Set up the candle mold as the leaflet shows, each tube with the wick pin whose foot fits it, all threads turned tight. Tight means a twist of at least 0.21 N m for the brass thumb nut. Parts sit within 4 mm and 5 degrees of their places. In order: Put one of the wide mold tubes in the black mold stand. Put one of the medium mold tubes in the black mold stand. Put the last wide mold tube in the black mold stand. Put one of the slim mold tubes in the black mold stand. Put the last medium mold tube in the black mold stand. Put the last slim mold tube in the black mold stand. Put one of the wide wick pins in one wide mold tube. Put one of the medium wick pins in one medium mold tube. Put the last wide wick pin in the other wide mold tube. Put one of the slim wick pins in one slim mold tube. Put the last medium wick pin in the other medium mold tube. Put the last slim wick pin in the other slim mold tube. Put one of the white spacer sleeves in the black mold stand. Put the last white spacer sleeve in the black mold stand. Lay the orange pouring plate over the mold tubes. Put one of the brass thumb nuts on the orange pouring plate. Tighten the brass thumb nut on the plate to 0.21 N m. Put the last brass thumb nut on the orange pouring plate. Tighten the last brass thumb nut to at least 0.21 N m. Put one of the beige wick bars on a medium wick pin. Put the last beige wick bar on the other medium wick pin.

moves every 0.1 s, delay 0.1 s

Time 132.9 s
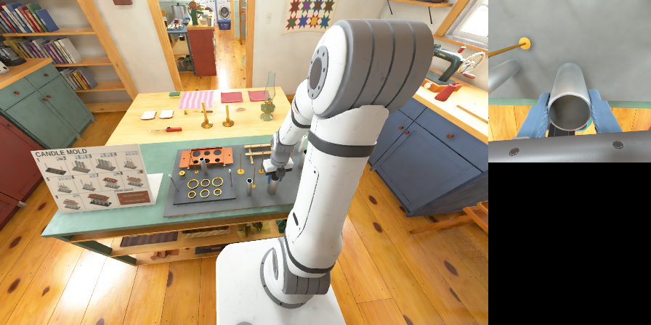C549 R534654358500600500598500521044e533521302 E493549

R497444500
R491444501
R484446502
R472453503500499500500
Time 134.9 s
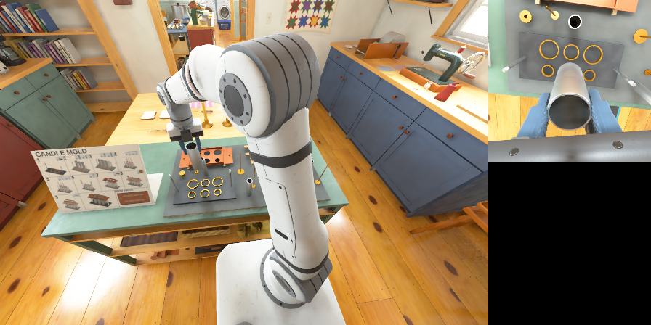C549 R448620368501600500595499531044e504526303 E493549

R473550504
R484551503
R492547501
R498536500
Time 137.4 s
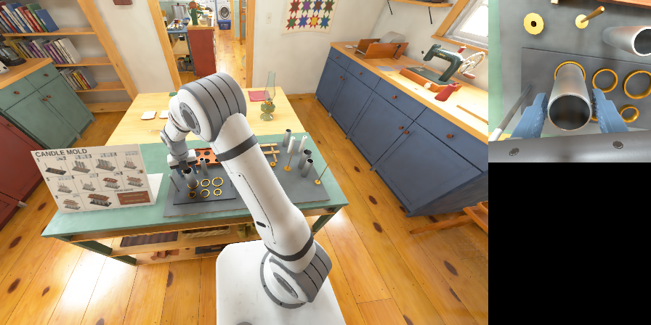C549 R435659370500600500595500532053e486541318 E493549

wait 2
R500491500
R501481500
R505468500
R513463501
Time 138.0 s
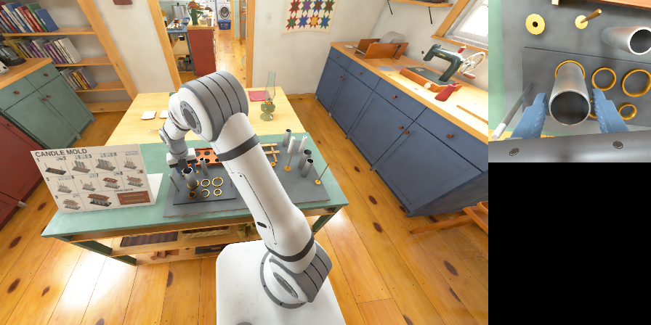C549 R435655370500600500595500532053e487540317 E493549

R528470503500501500500
R544483505500501500503
R553494507500502500500
R555498507
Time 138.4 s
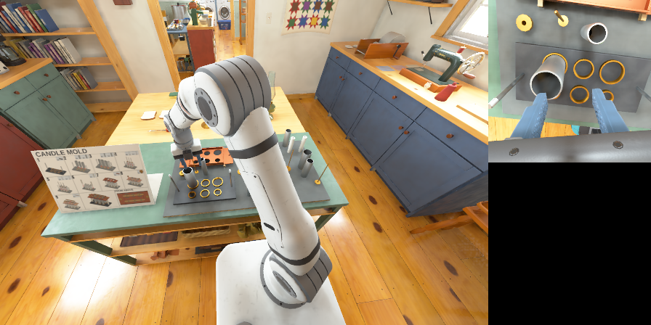C549 R449643371499600500595501531053e500531312 E493549

R555499506
R555499506500501499500
R556499507500502499500
R555499507
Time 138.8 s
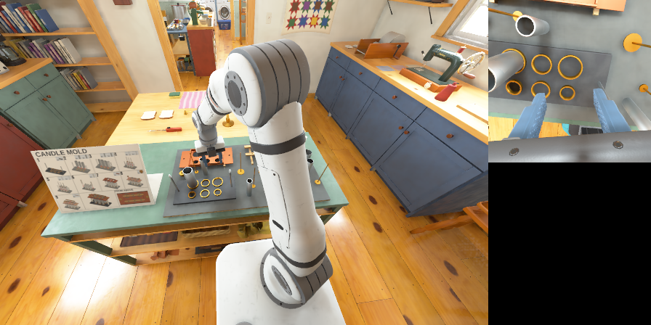C549 R472643374499600500596501529056e511527310 E493549

R555499507500501500500
R555499506500501499500
R555499507500502499500
R555499507
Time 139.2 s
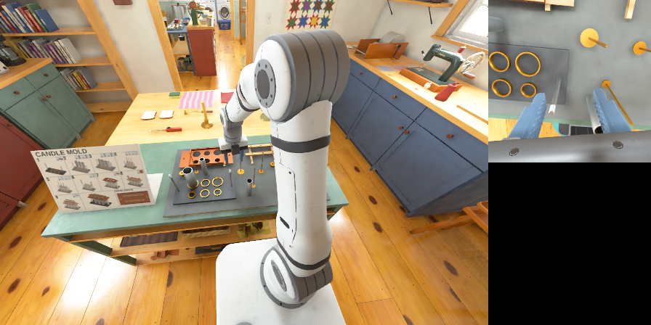C549 R492643376499600500596501527056e518525309 E493549

R556500507
R556499507500501499500
R555499507500502499500
R555499507
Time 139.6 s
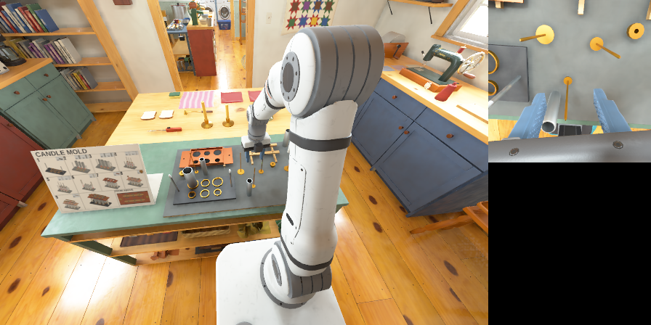C549 R518642379499600500597501525056e528524309 E493549

R555500507500501499500
R555500507500502499500
R555500507
R555499507
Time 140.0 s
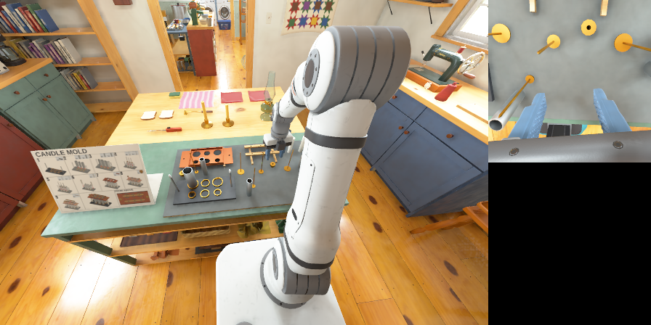C549 R540642382499600500597501523056e536525311 E493549

R555499507500501500500
R555499507500502500500
R556500507500502499500
R554501506
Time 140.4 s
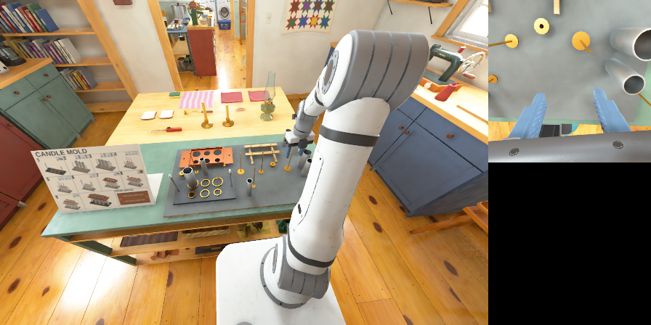C549 R560642384499600500598501521056e543526313 E493549

R546510505500501499500
R535518505
R520521504
R508517501
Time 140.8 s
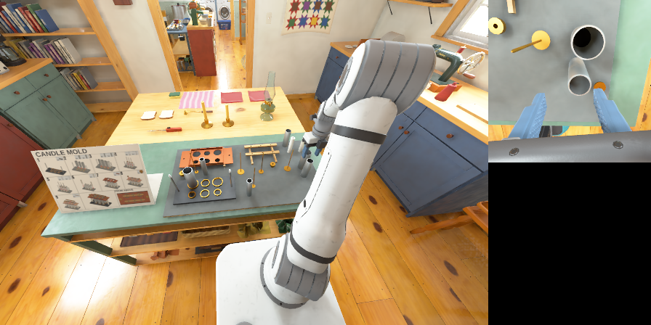C549 R579646386499600500598501520056e552530318 E493549

R501510500
hold
R500500500
hold
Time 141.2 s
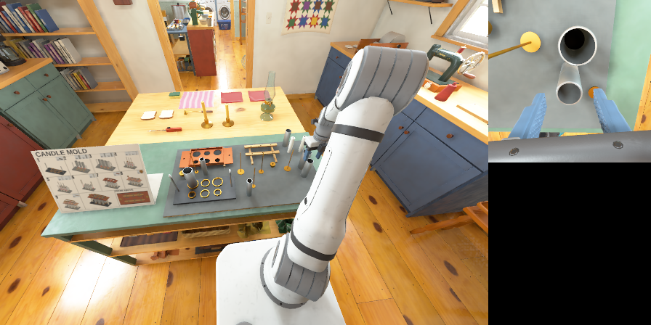C549 R582651387500600500598500520056e554532321 E493549

hold
hold
R500509499
R500518498500501500500
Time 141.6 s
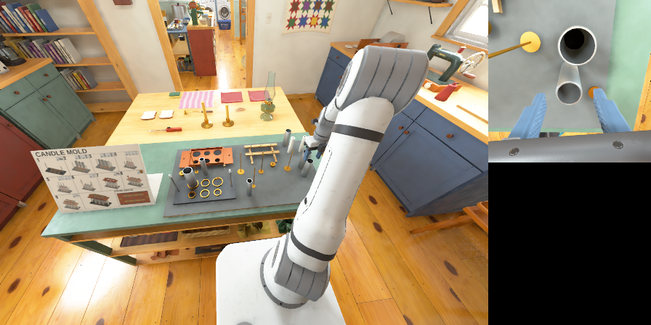C549 R582652386500600500598500520056e554533322 E493549

R500523499
R500521500
R499516500
R500511500
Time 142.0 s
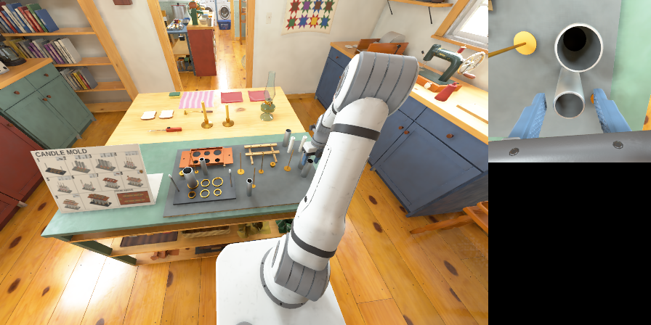C549 R582660386500600500598500519056e555535325 E493549

R500505500
hold
hold
R500500500500500500469
hold
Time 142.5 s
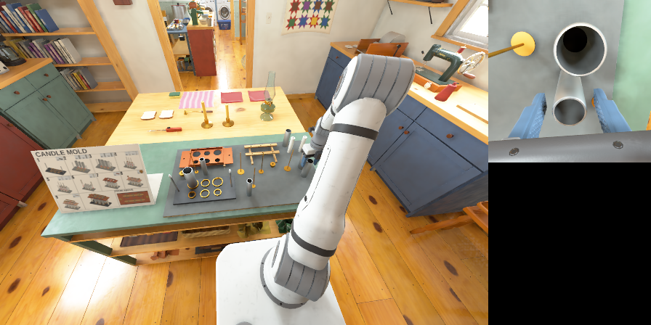C549 R582662386500600500598500519056e556536327 E493549

hold
hold
hold
hold
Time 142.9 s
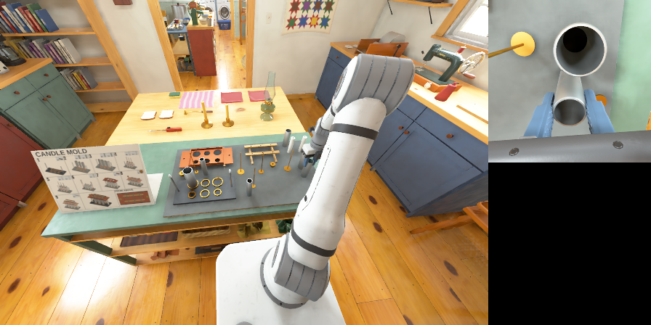C549 R582662386500600500598500519034e556536327 E493549

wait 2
R500491500
R498480499
R492468499
R484461498
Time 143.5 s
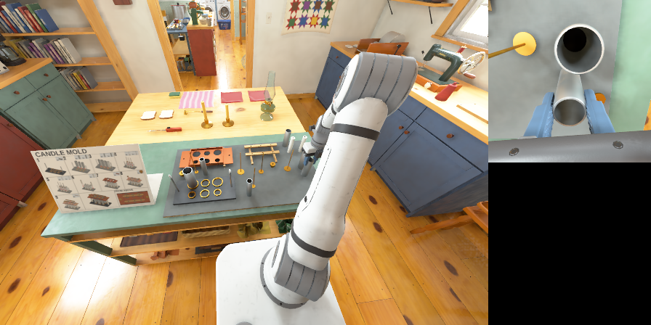C549 R581656386500600500598500519034e554533323 E493549

R471463497
R459469495
R451476494500501500500
R448480494
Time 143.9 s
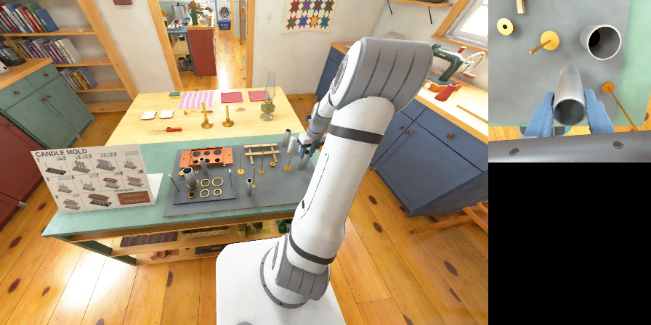C549 R568642385500600500598500519034e544526313 E493549

R446483493
R446484494500501501500
R447484494
R447483493
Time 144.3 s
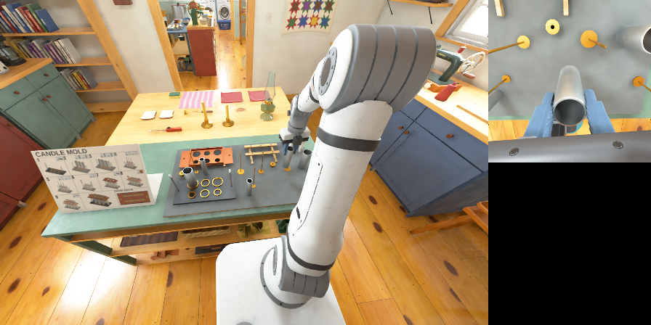C549 R548636383500600500598499517034e538523307 E493549

R447483493
R446483494500501501500
R447484495
R447484494500501500500
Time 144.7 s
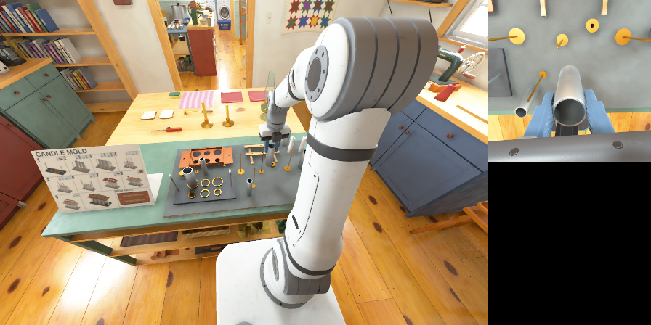C549 R527629380500600500599500517034e531521301 E493549

R446484494
R446483494499501501500
R447483494
R447483494500501501500
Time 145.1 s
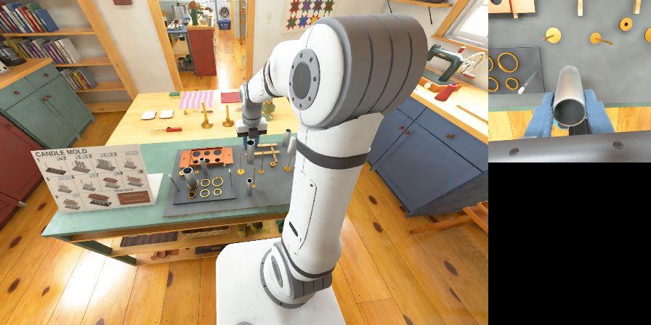C549 R505623377501600500599499515034e525520298 E493549

R446483494
R446484494
R446486494500501501500
R446490494
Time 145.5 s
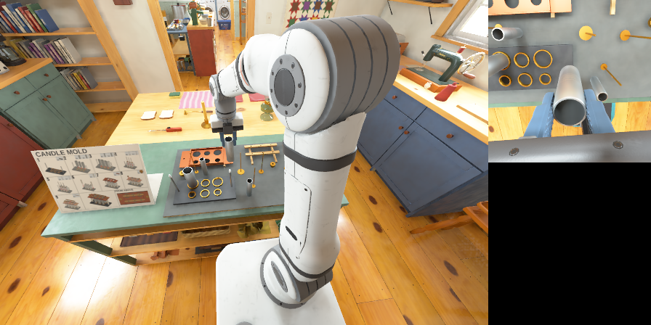C549 R480615374500600500599500514034e518521298 E493549

R446499494500501500500
R448511494
R457527496
R468540497500501501500
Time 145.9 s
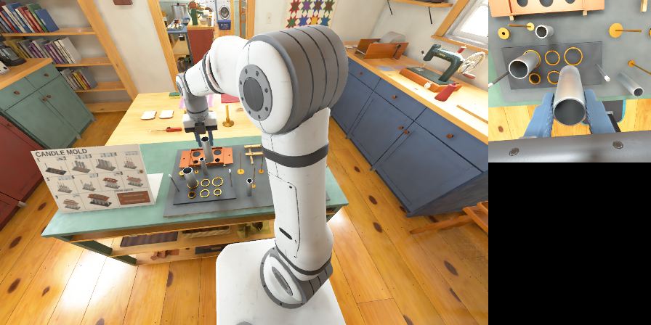C549 R460615372501600500599499513034e511524302 E493549

R481550498
R491553499
R497551499
R500544499
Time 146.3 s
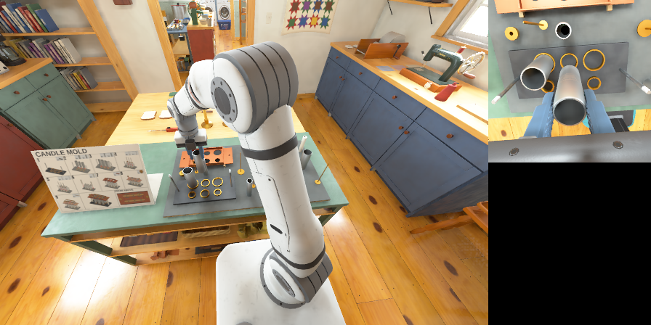C549 R451637371500600500599500512034e500530311 E493549

R501533500
R501521500
R501510500
R500503499
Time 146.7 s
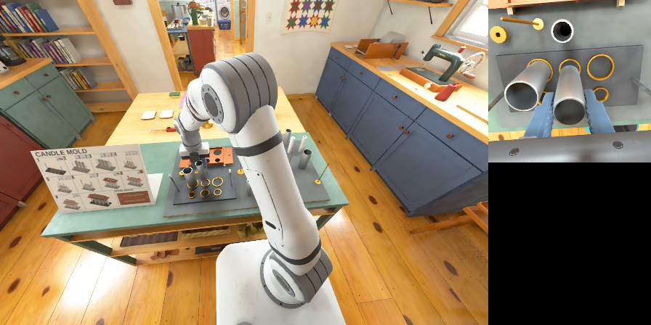C549 R451649371500600500599500512034e497534314 E493549

hold
hold
R500506500
R500513499
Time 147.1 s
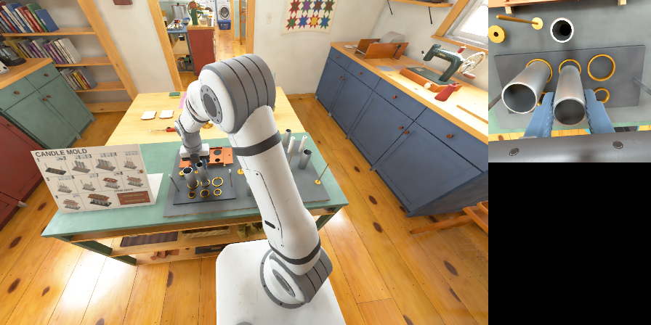C549 R451650371500600500599500512034e497534314 E493549

R500515499
R500513500
R501510500
R501508500
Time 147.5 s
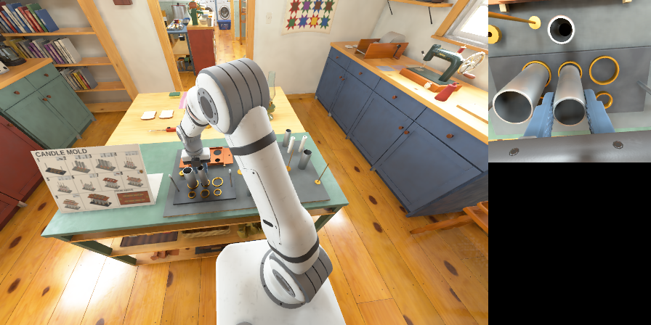C549 R451656371500600500599500512034e495536317 E493549

R500507500
R500506500
R500504500
hold
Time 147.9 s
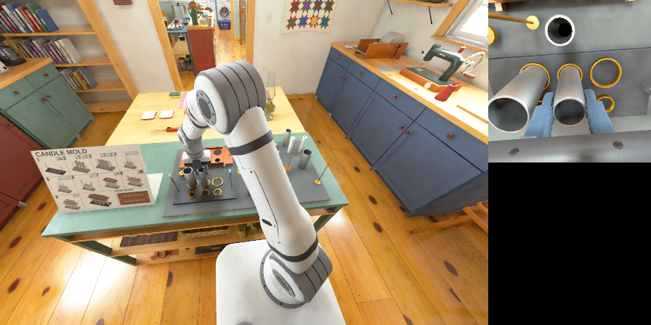C549 R451659371500600500599500512034e494537318 E493549

hold
R500500499500500500510
R500500499500500500508
hold
R500500500
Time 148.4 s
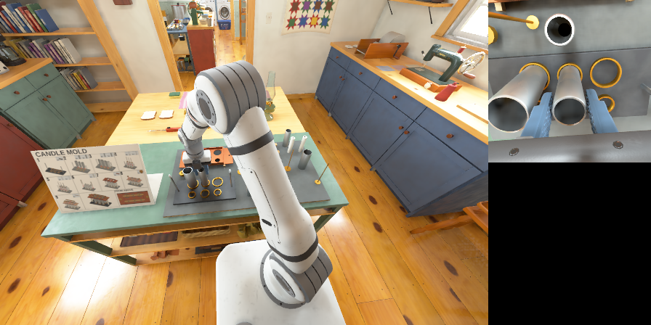C549 R451659371500600500599500512042e494537318 E493549

hold
hold
R500491500
R501480500
R505468501
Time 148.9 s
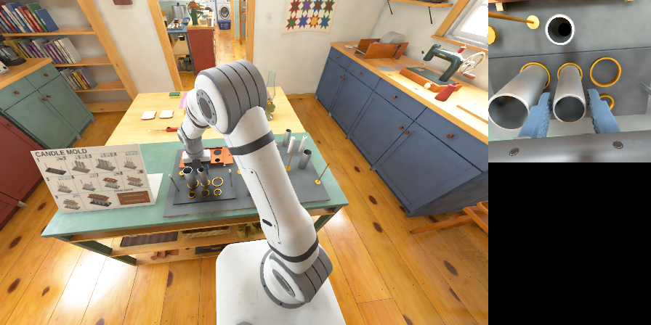C549 R451655371500600500599500512042e495535316 E493549

R513462503
R529469507
R544482510500500500523
R553492512
